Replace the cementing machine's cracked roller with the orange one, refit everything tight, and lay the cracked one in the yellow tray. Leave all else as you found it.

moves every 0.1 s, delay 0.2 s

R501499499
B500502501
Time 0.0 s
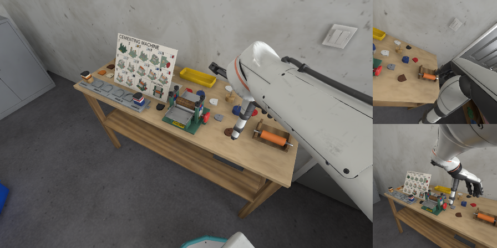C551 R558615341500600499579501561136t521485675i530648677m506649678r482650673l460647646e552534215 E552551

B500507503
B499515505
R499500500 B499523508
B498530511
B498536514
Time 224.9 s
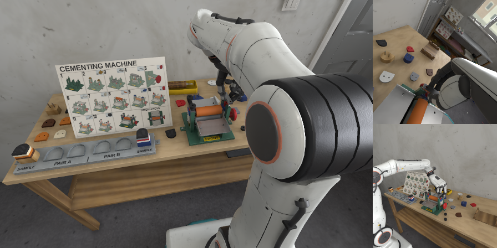C546 R546613392495600498598505518013t522549677i534583678m509583678r486560579l469559572e535537280 E490546

R501510499
R501506499
hold
hold
R501502500t501511497i499496499m500496499
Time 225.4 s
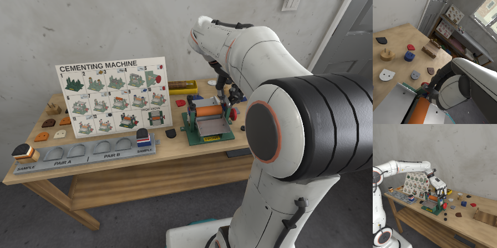C546 R546617392495600498598505518013t522548677i534582678m509583677r486560579l469559572e535537280 E490546

Rt500504499i500499499m500499499
Rt500499500i500501500m500501500
Rt500499500i500502500m500502500
Rt500499500i500502500m500502500
R500496499t500498500i500503500m500503500
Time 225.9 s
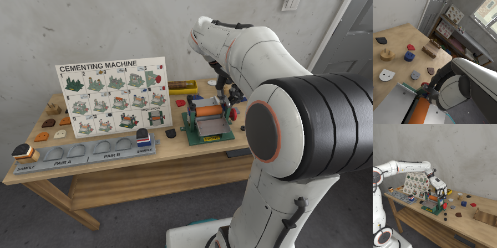C546 R546617392495600498598505518016t522546677i534583678m509583677r486560579l469559572e535537280 E490546

R500483499t500495499i500506500m500506500r500499502l500499502
R503471498500498500500t500490499i500511500m500511500r501496504
R515472493500490499500t500492500r500498508l501497507
R527481488501482499500t500496500r500499506l501498505
R536501484501476499500r500500504l501497505
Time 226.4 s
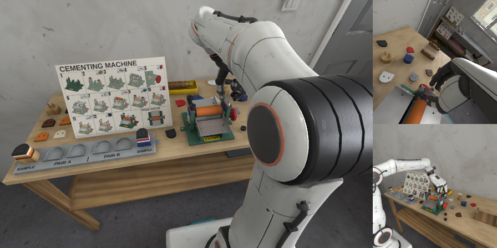C546 R547609391495600498598505521033t521538676i534593678m509593677r486557583l469558574e535537279 E490546

R538519483502474498500r500500503l501498504
R534533484502477498500r500500503
R528541486502482498500r500500503l501500503
R516546492502490499500r500500503
R506548496502496499500r500500503l500501502
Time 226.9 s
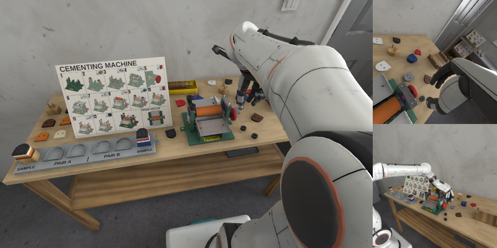C546 R565617384498600498580503560038t521537676i534596678m509596677r486557590l470554582e537536260 E490546

R501542498
R500531499
R500517499
R500506499
hold
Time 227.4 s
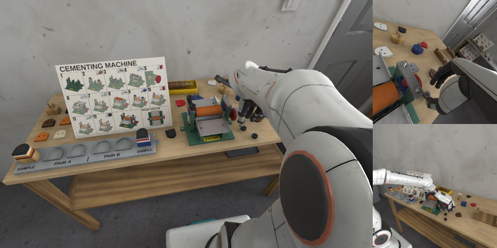C546 R568637382499600499576501565038t521537676i534596678m509596677r486557593l470555584e537536260 E490546

hold
R500509500
R500518499
R500522499
R500519499
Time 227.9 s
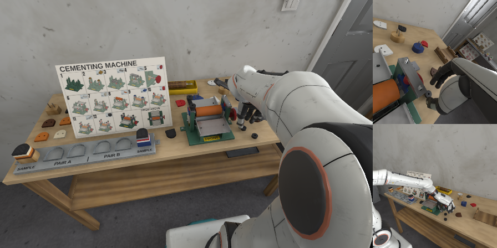C546 R568642382499600500576501565038t521537676i534596678m509596677r486557594l470555584e537536262 E490546

R500510499
R500503499
hold
hold
Rt500504500i500497500m500496500
hold
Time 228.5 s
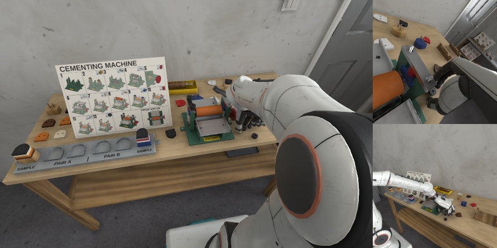C546 R568647382499600500576501565038t521537676i534596678m509596677r486557594l470555584e537536264 E490546

Ri500497500m500496500
Rt500503500i500496500m500496500
Rt500503500m500496500
Ri500496500m500496500
Rt500503500i500496500m500496500
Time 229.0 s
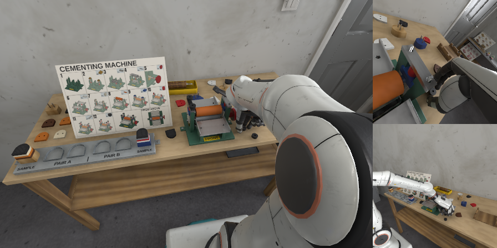C546 R568647382499600500576501565027t522542676i534591678m509590677r486557594l470555584e537536264 E490546

Rt500503500m500496500
Rt500503500i500496500m500496500
Rt499503500i500496500m500496500
Rt499499500i500496500m500501500
Rt500501500i500501500m500500499
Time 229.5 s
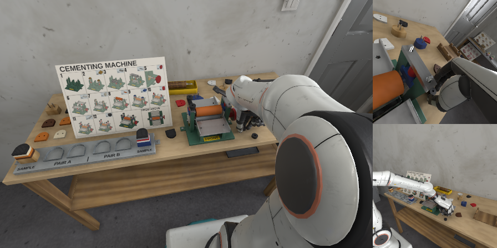C546 R568647382499600500576501565019t522545676i534586678m509585678r486557594l470555584e537536264 E490546

Rt501512497i499496499m500495498r500500498l500501498
Rt502522493i498492497m499490496r500500496l501501496
R501491500t502518495m499491497r500500496
R501475500t502519494i498490496m499490496r500500496l501501496
R500459500t502519494m500490496r500500496l501501497
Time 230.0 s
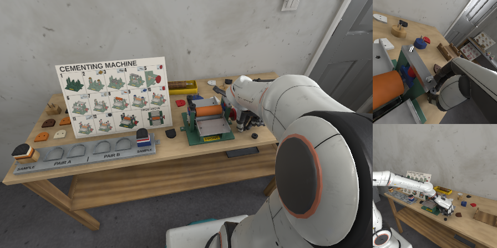C546 R568647382499600500576501565014t522548676i534584678m509584677r486557591l470556581e537536264 E490546

R500448500500499500500r500501496l501501497
R498447500499492500500t502523492i498489496m500489495r500501496l500501497
R495450500499482500500t502526491i498488496m499488495r500501496l500501497
R494458500500476500500t502527490i498487495m499487494r499501496l500501497
R493471501500474501500r499501497l500501497
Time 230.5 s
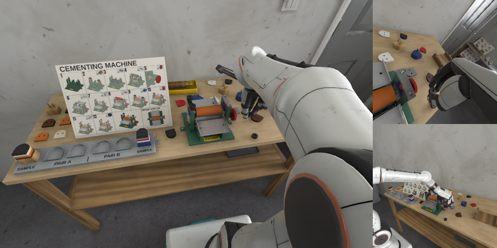C546 R567623382499600500571501571014t522548676i533584677m509583677r486558585l470558576e536536256 E490546

R493484501500473501500r499501497
R493491501500473500500
R494491501501473500500r500502499l500501499
R494493501501473501500
R493495501501474501500
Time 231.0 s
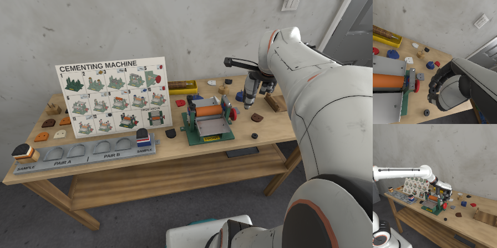C546 R563612383500600499528501596013t522549676i534584677m508583677r486559580l469559573e534537250 E490546

R493496501500474501500
R493496501500473501500
R492495501500470502500
R491495501500468502500
R491495502500466501500
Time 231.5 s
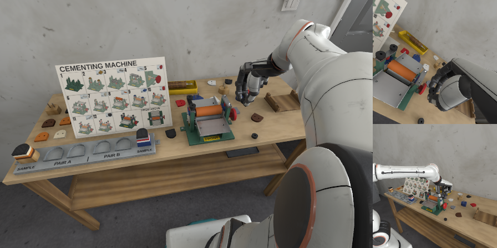C546 R559609384500600500478500598013t522549676i534584677m508583677r486560580l469560572e534536255 E490546

R490495502499462501500
R489494502499458501500
R489494502499455501500
R488493502498453501500
R487496502498454501500
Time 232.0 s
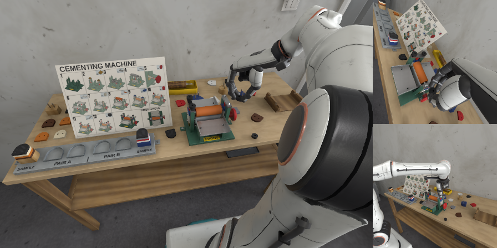C546 R554605384500600501419499559013t522549676i534584677m508583677r486560580l469560572e540536271 E490546

R487498502498456501500
R489505501497462501500
R491514501497470501500
R494516501497481500500t501526491r499501499
hold
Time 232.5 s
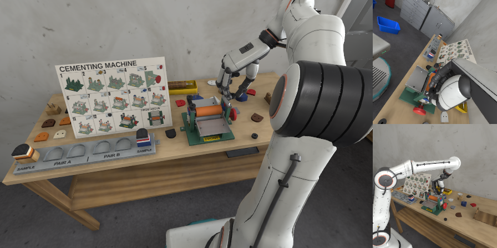C546 R547604385499600502401499484013t522549676i534584677m508583677r486560580l469560572e548541294 E490546

R500502499
hold
Rt500519493i498491497m500490495r500501499
Rt500517494m500491496
hold
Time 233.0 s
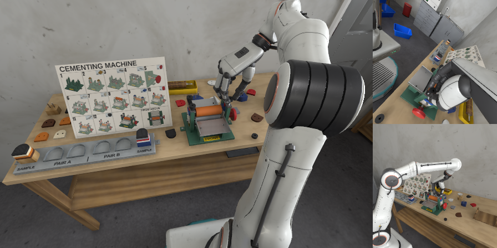C546 R547608385499600500404499474013t522549676i534584677m508583677r485561579l469560572e548544300 E490546

R500499498
hold
hold
R500500499
R500502499
R501505499
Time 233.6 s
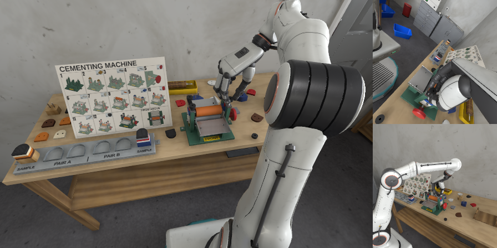C546 R547608385499600499403499474014t521548676i534584677m508583677r485561579l469560572e548544300 E490546

R501507499500499501500
R501507499
Rt501519494m500490495
Rt501521493i498490497m500489495
Rt502524492i498488496m500487494
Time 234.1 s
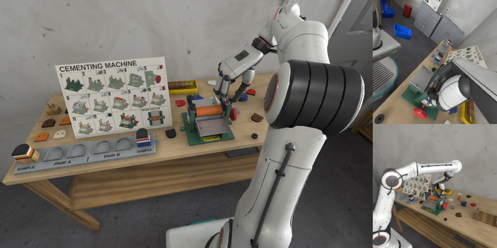C546 R547611385498600499404498473014t521548676i534584677m508583677r485561579l469560572e548544300 E490546

Rt502527491i497487496m500486494
R501500499500503499500
R501500498500517499500
R501500498500532500500
R501500498501541500500
R501500497501545500500
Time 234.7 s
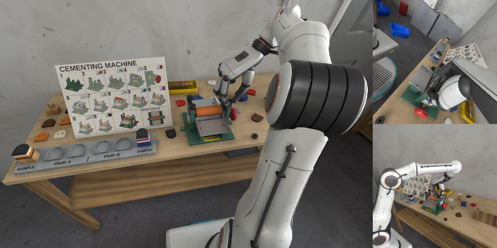C546 R547611385499600499402499483014t521549676i533584678m509583677r485561579l469560572e548543298 E490546

R500500497502546499500
R500501497502545499500
R500501498502542500500
R500500498502538500500t504526490i498487495
R500500498502534499500
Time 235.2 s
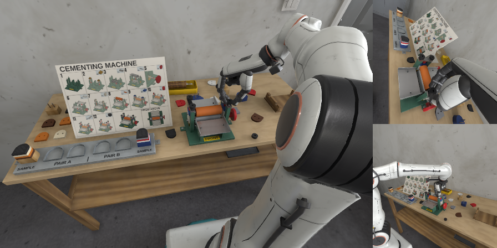C546 R547611385499600498419500559013t520549676i533584678m509583677r485561579l469560572e541536274 E490546

R500501498501532499500
R499500498501529499500
R499500498501527499500
R499501498500526499500
R499501498500525499500
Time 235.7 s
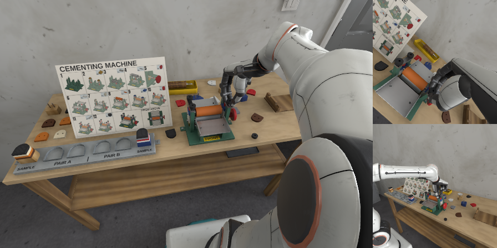C546 R547611385498600499470500595013t522549676i534584677m509583677r485561579l469560572e535536256 E490546

R499501499500525499500
R499501499500524499500
R499501499500524499500
R499501499499526500500
R499501499499528500500
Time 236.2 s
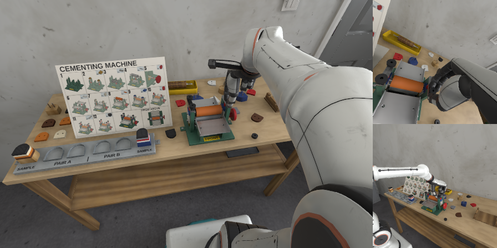C546 R546611385498600500517501599013t522549676i534584677m509583677r485561579l469560572e536537249 E490546

R499501499499529499500
R499501500499531499500
R500501500499539500500
R500501500499545500500
R500501501498548500500
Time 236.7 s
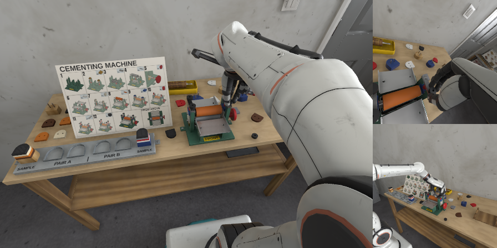C546 R546611385499600500565501576013t522549676i534584677m509583677r485561579l469560572e538536253 E490546

R500500501497549500500
R500500501497549500500
R501500501498548500500
R501500501498548500500
R501500501498542501500
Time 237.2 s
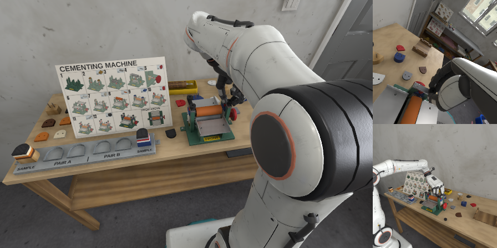C546 R546611385499600501600501498013t522548676i534584677m509583677r485561579l469560572e535537279 E490546

R501497501499525501500
R501495500
R501495500499501500500
hold
hold
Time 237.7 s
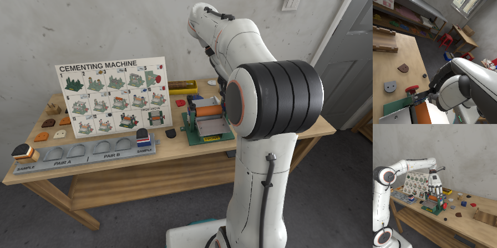C546 R546611385499600500583501444014t522548676i534583677m509583677r485561579l469560572e532542297 E490546

R501497499501500500500t503524492i498489496m499487494
R501500499t501511497i499495498m499494497
Rt500499500i500501500m500501500
R501500500
Rt500499500i500502500m501502500
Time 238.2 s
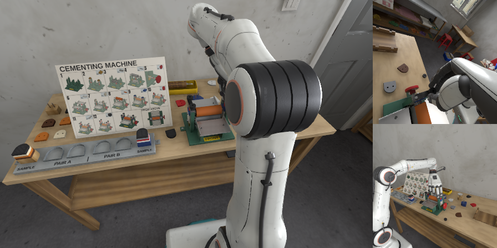C546 R546611385499600499583500444014t521548676i534583677m509583677r485561579l469560572e532542298 E490546

R500499499t500499500i500502500m500502500
Rt500497500i500504500m500504500
R501496499t500490500i500511500m500512500r500498506l501497504
R504485498500497500500t500492500i500509500m500512500r500498505l502495505
R507475496500492500500m500507500r500497509l500498505
R516481492500481500500i500501501r500499506l500499503
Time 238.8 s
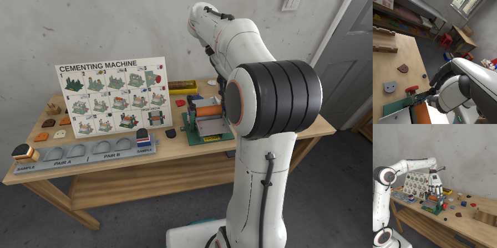C546 R546610385499600499583500444032t521539676i534593677m509593677r486560582l469558574e532542297 E490546

R525494488500471500500r500500505l500500502
R529504486501467500500r500500503l501500502
R529509486501465500500r500500503l501500502
R529513485501464500500m500499501r500500503l501500502
R529514485502464499500r500499502l500500502
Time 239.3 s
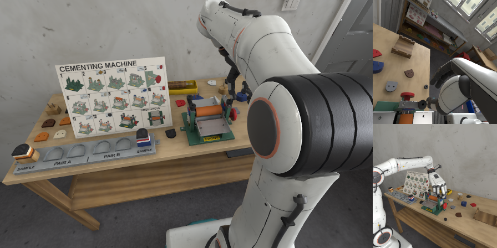C546 R558606381498600499599501487038t521537676i534596678m509597677r486558591l469556580e536537281 E490546

R531515484502463499500r500499502l500500502
R529521485502464499500l500500503
R526531487502467499500i500501500
R519540490502477499500l501500502
R510546494502489499500
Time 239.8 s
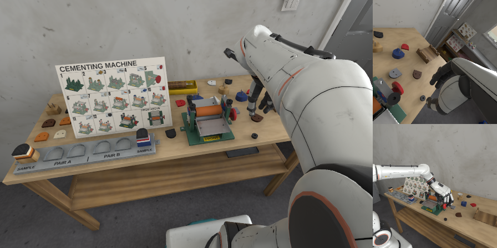C546 R573616373498600498585503552038t521537676i534596678m509596678r486557594l469556583e536537253 E490546

R503543498
R500535499502500500500
R500522499
R500510499
hold
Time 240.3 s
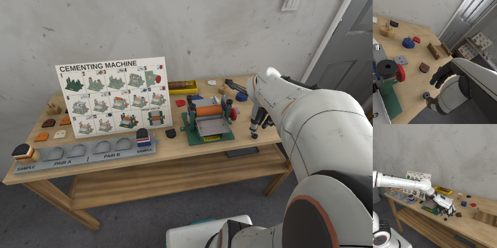C546 R577636371498600499576502565038t521537676i534597678m509596678r486557594l470556585e534537251 E490546

hold
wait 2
R500500500
R500500501
hold
hold
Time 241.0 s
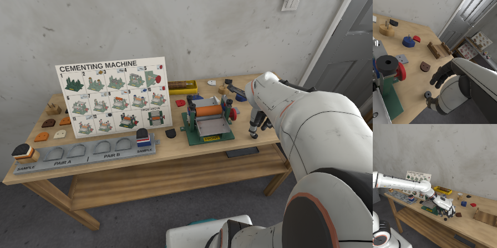C546 R577638371499600500576501565038t521537676i534597678m509596678r486557594l470556585e534537251 E490546

hold
R501509498
R501519497
R501522497
R500518499
R500511499
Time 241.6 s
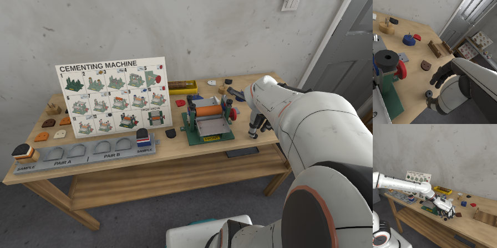C546 R577642371499600500576501565038t521537676i534597678m509596678r486557594l470556585e535537253 E490546

hold
hold
hold
Rt500501501i500496500m500497500
Rt500504501i500494500m500494500
Ri500494500
